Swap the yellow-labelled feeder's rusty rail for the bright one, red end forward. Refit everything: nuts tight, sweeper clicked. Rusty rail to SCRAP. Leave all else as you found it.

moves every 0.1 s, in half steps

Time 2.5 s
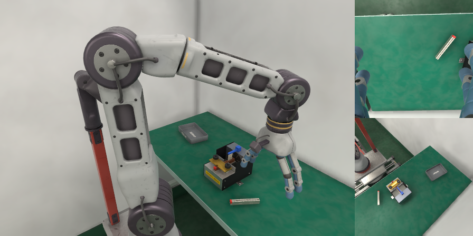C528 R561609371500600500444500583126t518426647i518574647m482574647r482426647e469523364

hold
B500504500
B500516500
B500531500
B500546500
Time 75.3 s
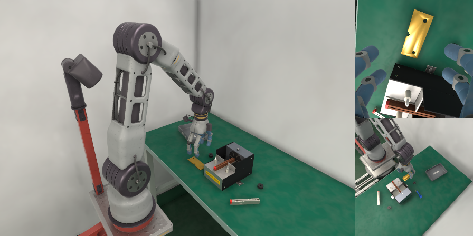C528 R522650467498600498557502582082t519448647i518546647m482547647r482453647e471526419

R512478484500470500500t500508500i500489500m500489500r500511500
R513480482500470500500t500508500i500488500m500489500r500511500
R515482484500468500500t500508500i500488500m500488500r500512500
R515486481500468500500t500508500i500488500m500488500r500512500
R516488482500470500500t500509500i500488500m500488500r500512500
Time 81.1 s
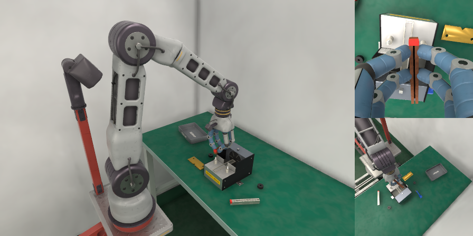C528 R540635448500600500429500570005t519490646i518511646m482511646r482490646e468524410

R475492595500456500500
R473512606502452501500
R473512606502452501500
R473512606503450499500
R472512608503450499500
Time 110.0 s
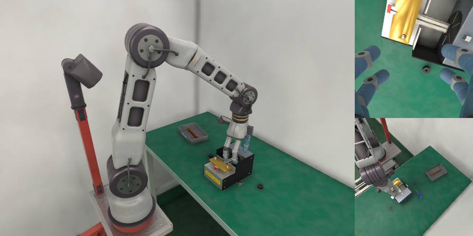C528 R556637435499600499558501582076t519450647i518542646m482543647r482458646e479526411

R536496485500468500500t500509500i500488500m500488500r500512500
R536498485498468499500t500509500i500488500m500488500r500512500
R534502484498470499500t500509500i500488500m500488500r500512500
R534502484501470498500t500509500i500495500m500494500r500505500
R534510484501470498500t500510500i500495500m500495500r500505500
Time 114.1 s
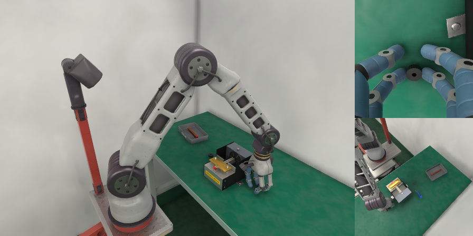C528 R577672425501600500466500594022t519480647i518518647m482517648r482483648e511541413

Rm500482492r500518493
R500502500500500500500
hold
hold
R498484499
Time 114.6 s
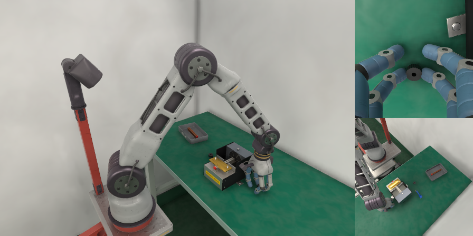C528 R577672425501600500466501594023t519480647i518519647m482516647r482483648e511541413

R497466501500496500500
R497442501500490500500
R499428502500484500500
R493410500500476500500
R485404502500468500500
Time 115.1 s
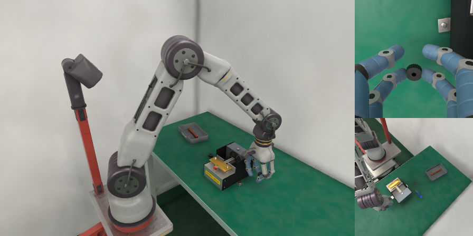C528 R576654425502600500453501588023t519480647i518519647m482516647r482483648e502535412

R462412507499464502500
R439432514499462502500
R416456517500462500500
R404474517500462500500
R404486517499466502500
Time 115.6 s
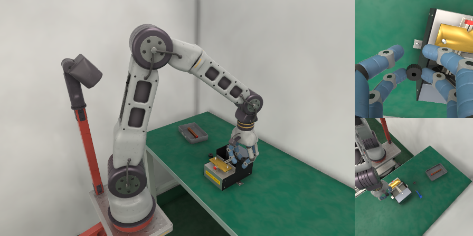C528 R557641429502600500427501568023t519480647i518519647m482516647r482483648e481527409

R416494517499472502500
R438514513499480502500
R462534507500484500500
R482538503
R493530500502496501500
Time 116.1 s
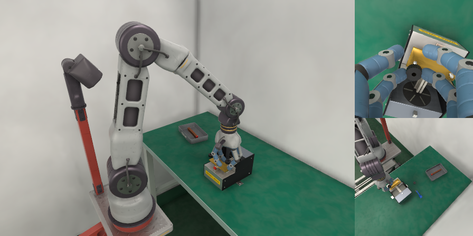C528 R545646432502600500418502557023t519480647i518519647m482516647r482483648e472525408

R499516502
R500506500
hold
hold
R502504501497500498500
R502506504493498496500
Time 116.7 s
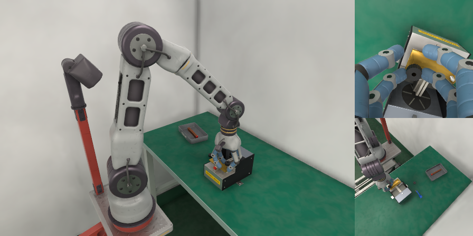C528 R545648432502600500417502556023t519480647i518519647m482516647r482483648e474525409

R501508503
R499508502
R500508500
R500508500
hold
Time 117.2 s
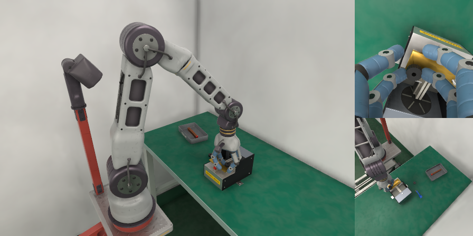C528 R545650432503600498417504556023t519480647i518519647m482516647r482483648e475526410

hold
hold
R495500504501548498500
R489502510504598498500
R489502514504622498500
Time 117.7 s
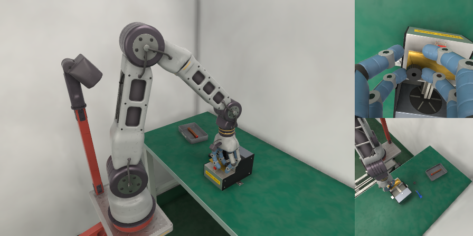C528 R544650433504600498439504579023t519480647i518519647m482517647r482483648e475525410

R492500516504614498500
R495500511503574499500
R498500503503530499500
hold
R500500500500500500500
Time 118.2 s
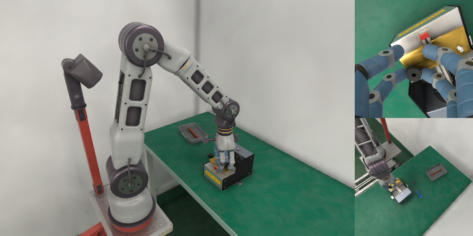C528 R543650435504600498490502599023t519480647i518519647m482516647r482483648e474525410

hold
hold
R501500487502500504500m500499500r500502499
R504498474506500506500r500501500
R518498471504500505500m500498500r500499501
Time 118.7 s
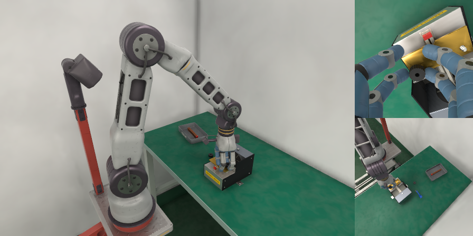C528 R544650433501600500489501599023t519480647i518519647m482524649r482485647e475525410

R529500485t500499500i500501500m500494498r500497501
R521502527t500498500i500502500r500497500
R500502559m500491498r500497500
R483500546t500497500i500504500m500499499r500496500
R470500510t500499500i500502500m500503499r500495499
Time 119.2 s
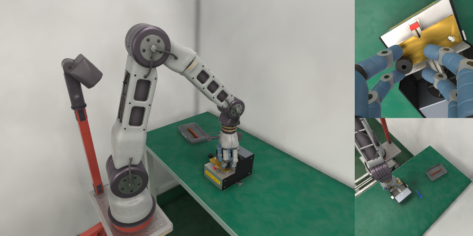C528 R546650439501600500489501599027t519478647i518521647m482519648r482477649e478526412

R460500496i500501500r500499498
R459502498t500501500i500499500r500504497
R477502469r500508497
R499500438r500509497
R520500453r500504499
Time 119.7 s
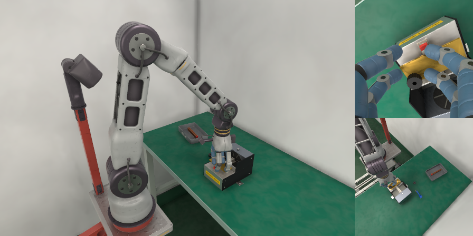C528 R540650432501600500489500599028t519478647i518522647m482522647r482476646e472525409

R530500490r500502500
R540500504m500493499r500500501
R539500501m500489498
R521500530m500487498
R499502561m500487498
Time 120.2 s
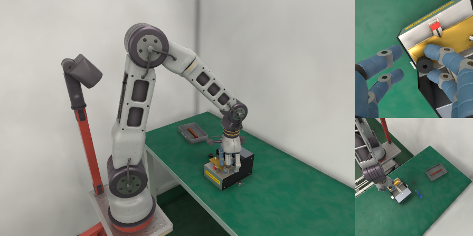C528 R547650431500600500489500599027t519478647i518522647m482526647r482477647e478526410

R482500548m500496499
R470500510m500501500r500501500
R460500496m500504501
R461502499r500508499
R479502470r500511498
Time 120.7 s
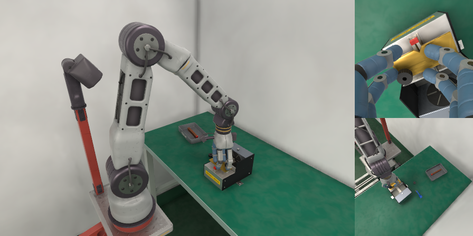C528 R540650438501600500489500599027t519478647i518522647m482521647r482470648e474525411

R499500438m500501500r500513497
R518500452r500506498
R530500490r500500499
R541500502m500493499r500497501
R539500501m500489498
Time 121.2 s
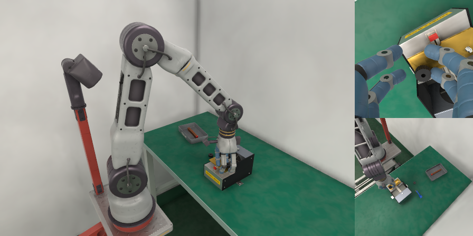C528 R545650431500600500489500599027t519478647i518522647m482531648r482480646e476526409

R521500530m500487497
R501502562m500487497
R482500548m500496499
R470500510m500501501
R460500496m500503501
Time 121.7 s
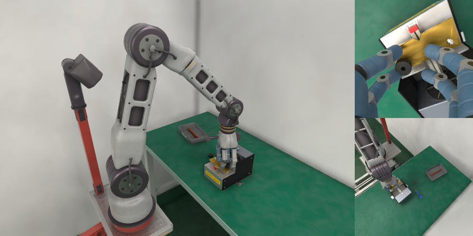C528 R545650438501600500489501599027t519478647i518522647m482518646r482472648e477526412

R459502498m500503501r500507498
R476502471m500502500r500511498
R499500438r500513497
R518500452r500506499
R530500490r500501500
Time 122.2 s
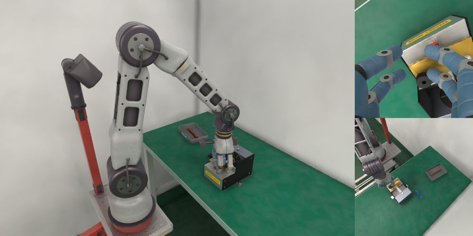C528 R540650431500600500489500599027t519478647i518522647m482526647r482480646e473525409

R540502504m500493499r500498501
R539500501m500489498
R521500530m500487498r500498500
R501500562m500487497
R482500548m500496499
